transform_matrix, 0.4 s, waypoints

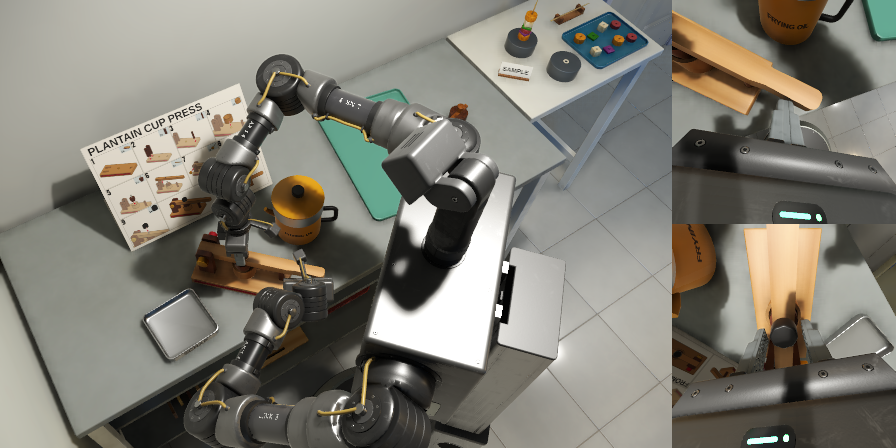R 478 -157 120, 0 0 -100, -28 96 0, 45. L 306 -139 95, 20 -58 -79, -95 -32 -1, 0. Base. Camera 119 506 1435, 10 -52 -85, -96 -27 5
right matrix: -0.960 -0.281 0.001 0.478 -0.281 0.960 0.002 -0.157 -0.001 0.002 -1.000 0.120; gripper: 0.045
left matrix: 0.245 -0.948 0.201 0.306 -0.750 -0.317 -0.580 -0.139 0.614 -0.009 -0.789 0.095; gripper: 0.000
base: 0.000 0.000 0.000

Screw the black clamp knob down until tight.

right matrix: -0.371 -0.929 -0.002 0.478 -0.929 0.371 0.001 -0.157 0.000 0.002 -1.000 0.120
left matrix: 0.245 -0.948 0.201 0.306 -0.750 -0.317 -0.580 -0.139 0.614 -0.009 -0.789 0.096
